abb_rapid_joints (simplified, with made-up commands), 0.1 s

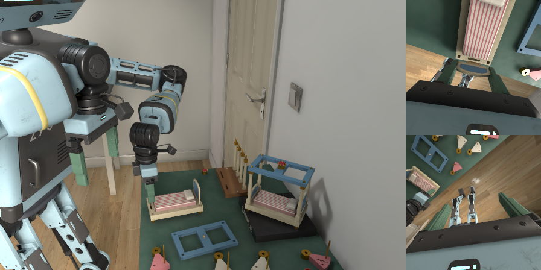R joints 114 49 -80 121 -73 102 -105, 362 -203 1160, 0 -1 -100, 0 -100 1, 110. L joints 91 27 -105 117 -108 77 -56, 337 82 888, 0 0 -100, 51 -86 0, 67. Torso joints 499. Base. Camera 707 -703 1496, -22 88 -43, 97 24 1
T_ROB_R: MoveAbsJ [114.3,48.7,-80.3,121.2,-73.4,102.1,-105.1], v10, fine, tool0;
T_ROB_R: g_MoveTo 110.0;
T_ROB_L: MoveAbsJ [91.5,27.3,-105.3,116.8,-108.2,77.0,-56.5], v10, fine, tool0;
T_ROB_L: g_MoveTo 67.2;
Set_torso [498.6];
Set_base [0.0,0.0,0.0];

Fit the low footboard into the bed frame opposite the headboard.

T_ROB_L: MoveAbsJ [90.1,26.8,-106.0,116.0,-109.8,76.2,-56.1], v150, fine, tool0;
T_ROB_L: g_MoveTo 58.5;
Set_base [-0.1,-0.1,0.0];
